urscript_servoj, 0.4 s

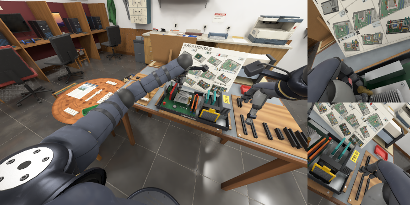R joints 105 47 -80 119 -106 92 -109, 499 -151 996, 0 0 -100, 100 0 0, 96, tips 15 -12 123, 21 106 124, 4 106 125, -13 107 122, -28 104 102. L joints 73 17 -53 75 31 -94 54, 695 128 890, 1 0 -100, -96 -27 -1, 6, tips 16 -31 125, 16 -61 126, 7 -44 70, -10 -41 62, -22 -40 56. Torso joints 546. Base. Camera 125 36 1263, 66 32 -68, 44 -90 0
servoj([1.8399, 0.8159, -1.3930, 2.0746, -1.8427, 1.6058, -1.9103]) # right
rq_move(0) # right
set_thumb([0.015, -0.012, 0.123]) # right
set_index([0.021, 0.106, 0.124]) # right
set_middle([0.004, 0.106, 0.125]) # right
set_ring([-0.013, 0.107, 0.122]) # right
set_little([-0.028, 0.104, 0.102]) # right
servoj([1.2698, 0.2987, -0.9174, 1.3057, 0.5377, -1.6469, 0.9353]) # left
rq_move(238) # left
set_thumb([0.016, -0.031, 0.125]) # left
set_index([0.016, -0.061, 0.126]) # left
set_middle([0.007, -0.044, 0.070]) # left
set_ring([-0.010, -0.041, 0.062]) # left
set_little([-0.022, -0.040, 0.056]) # left
set_torso([0.546])
set_base([0.000, 0.000, 0.0000])

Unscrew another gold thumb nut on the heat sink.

servoj([1.2699, 0.2983, -0.9177, 1.3048, 0.5376, -1.6473, 0.9356]) # left
rq_move(247) # left
set_thumb([0.003, -0.034, 0.125]) # left
set_index([0.029, -0.058, 0.126]) # left
set_little([-0.021, -0.040, 0.055]) # left
